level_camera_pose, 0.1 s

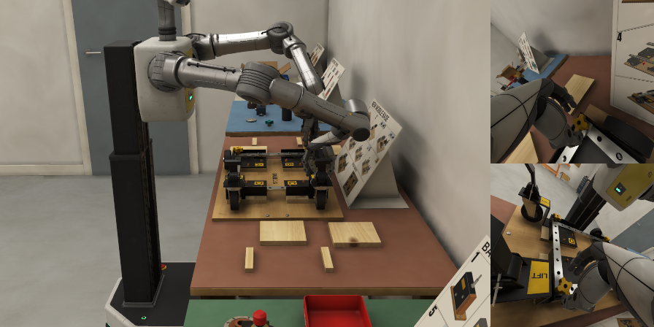R 227 590 1606, 0 100 0, -84 0 54, 50, tips 13 18 134, 25 84 136, 7 84 135, -10 43 71. L 240 590 1967, 0 100 0, -47 0 -88, 50, tips 13 -18 134, 25 -84 135, 7 -84 136, -11 -44 72. Base. Camera 1508, -1 33 95, 100 2 0
R557648652500600500416500554050t500500500i500500500m500500500r500500500 L560648742500600500453500412050t500500500i500500500m500500500r500500500 B500500500

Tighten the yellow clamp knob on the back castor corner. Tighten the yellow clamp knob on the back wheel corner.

R557651652500600500416500554050 L560651742500600500453500411050i500501500r499500499
